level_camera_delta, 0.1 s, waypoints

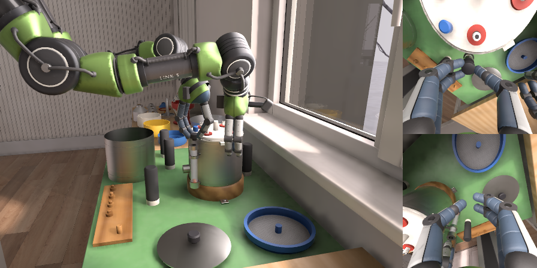R 80 251 691, -1 100 0, -22 0 -97, 12, tips 0 -15 145, 12 14 146, -12 14 146. L -21 239 784, 0 100 0, 84 0 -54, 15, tips 0 15 145, 12 -18 146, -12 -15 146. Base. Camera 452, 0 29 96, 100 1 0

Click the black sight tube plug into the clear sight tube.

R500501500500500500501t500500500i500500500m500501500 L500500500499500500486t500489496i500511496m500510496 B500500500
